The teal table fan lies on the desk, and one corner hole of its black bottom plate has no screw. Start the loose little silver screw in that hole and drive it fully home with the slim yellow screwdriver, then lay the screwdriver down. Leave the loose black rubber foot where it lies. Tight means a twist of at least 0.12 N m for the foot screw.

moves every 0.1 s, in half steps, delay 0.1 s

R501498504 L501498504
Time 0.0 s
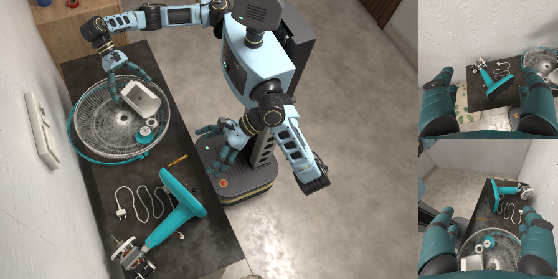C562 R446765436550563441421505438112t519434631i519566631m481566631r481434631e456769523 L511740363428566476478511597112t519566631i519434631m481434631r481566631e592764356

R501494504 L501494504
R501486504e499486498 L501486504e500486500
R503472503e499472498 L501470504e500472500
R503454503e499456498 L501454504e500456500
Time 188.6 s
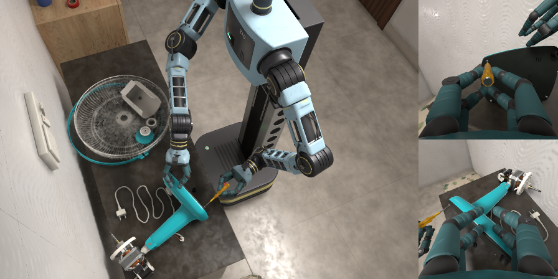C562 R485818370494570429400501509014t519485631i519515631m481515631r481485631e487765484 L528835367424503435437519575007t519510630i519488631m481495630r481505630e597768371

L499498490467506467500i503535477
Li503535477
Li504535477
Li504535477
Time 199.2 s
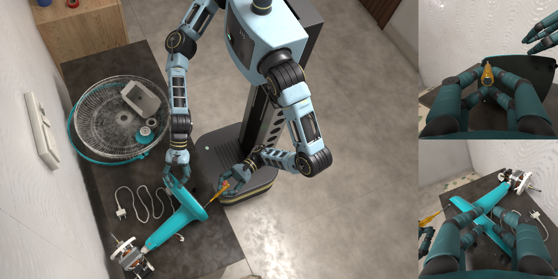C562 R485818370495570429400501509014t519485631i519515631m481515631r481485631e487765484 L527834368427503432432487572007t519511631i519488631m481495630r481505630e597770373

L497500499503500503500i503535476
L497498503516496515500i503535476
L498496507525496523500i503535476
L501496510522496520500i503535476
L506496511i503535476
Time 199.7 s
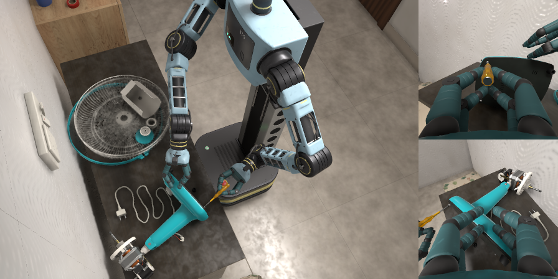C562 R485818370495570429400501509014t519485631i519515631m481515631r481485631e487765484 L527834369428503431432475570007t518511631i519488631m481495630r481505630e597771373

L507498508t500481491i503530482m500525484r500474483
Lt500487495i503522489m500517491r500482490
Lt500490496i504519491m500513493r500486492
R501506502r500494503 Lt500489496i503519491
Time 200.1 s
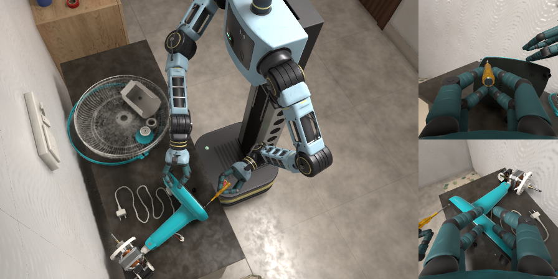C562 R485818370495571429400501509014t519485631i519515631m481515631r481484631e487765484 L528833370428504431433471568008t518511631i519488631m481495630r481505630e597771373

Li503518491
L501498504i503518491
R501496504 L510498511501500502500t500488495i503518491
R500484506 L519496523503500503500i503518491
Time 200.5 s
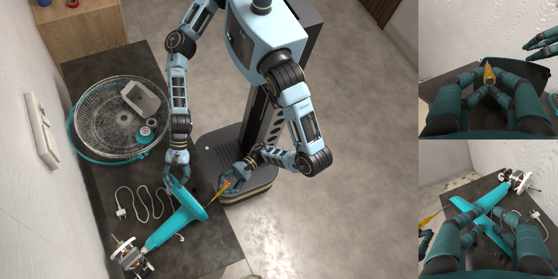C562 R485818370495571429400501509014t519485631i519515631m481515631r481484632e487765484 L528833370428503431433471568008t518512631i519488631m481494630r481505630e597771373

R501462515r500494502 L522494537510500509500i503518492
R502440523t500497500i500503500m500503500r500495500 L518492549519500519500i503518491
R494434549500506500500t500485500i500515500m500515500r500489498 L504492558530500530500i503518491
R483440576504510499500t500473500i500526500m500526500r500479498 L492494560539502539500i503518491
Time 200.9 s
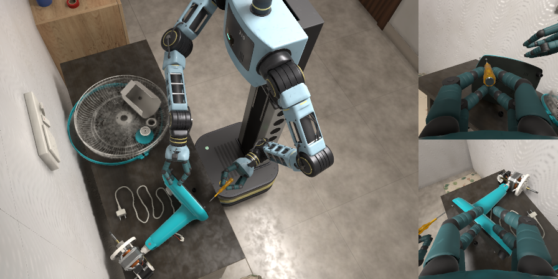C562 R485811373494571429400501509021t519481631i519519631m481519631r481477633e482764488 L531833377428504431436460565008t518512631i519488631m481494630r481505630e599772375

R473454601506516498500t500465500i500535500m500535500r500469498 L482496557543502544500i503518492
R467464616506518498500t500463500i500539500m500539500r500464499 L478496557548502544500t500487495i503520491m500515492r500484492
R466472623508520497500t500476499r500472498 L475498556549502546500t500485493i503523488m500519489r500481489e490524519
R465476627508522499500t500486499r500483499 L475498556550502546500t500482491i503527485m500522486r500477486
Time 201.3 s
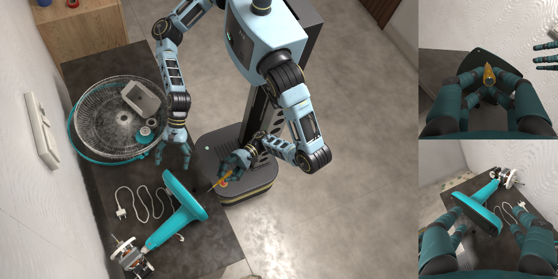C562 R481805388489572432402501517096t519442633i519555633m481555633r481445633e474765499 L528832385426504432447434553008t518511631i519488631m481494630r481505630e599774378

R465476627508522499500t500495499r500493499e465508598 L475502554549502546500t500480490i503530483m500525484r500474484
R465476627508522499500i500502499m500502499 L476502551550504546500t500478488i503533479m500528481r500472480
R464476625508522497500 L473502550550502546500t500477487i502535476m500530478r500469477
R464476625509522497500 L473500548552502543500i502535476
